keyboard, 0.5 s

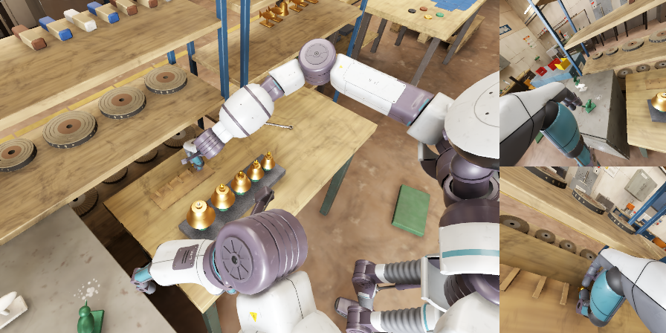R -198 977 808, 0 100 0, -53 0 85, 0, tips 25 47 133, 27 74 134, 9 55 80. L -90 555 187, 0 100 1, 99 0 -10, 119, tips 21 14 152, 30 -130 154, 6 -130 154. Base. Camera 992, 2 77 64, 100 -3 0

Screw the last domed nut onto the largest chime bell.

R> d2 r40 s12 q3
